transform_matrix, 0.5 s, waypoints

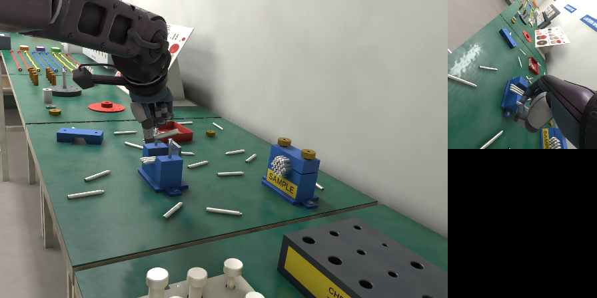R 442 -58 105, 22 2 -98, -8 100 0, 0, tips 14 31 90, 16 44 92, 6 37 53, -8 36 47, -18 35 42. Base. Camera 482 -668 312, 13 94 -32, 99 -9 11
matrix: -0.973 -0.076 0.219 0.442 -0.074 0.997 0.018 -0.058 -0.220 0.001 -0.976 0.105; gripper: 0.000; thumb: 0.014 0.031 0.090; index: 0.016 0.044 0.092; middle: 0.006 0.037 0.053; ring: -0.008 0.036 0.047; little: -0.018 0.035 0.042
base: 0.000 0.000 0.000

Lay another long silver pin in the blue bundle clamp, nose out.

matrix: -0.864 -0.449 0.228 0.429 -0.435 0.893 0.115 0.001 -0.255 0.000 -0.967 0.075; thumb: 0.017 0.048 0.080; index: 0.020 0.027 0.077
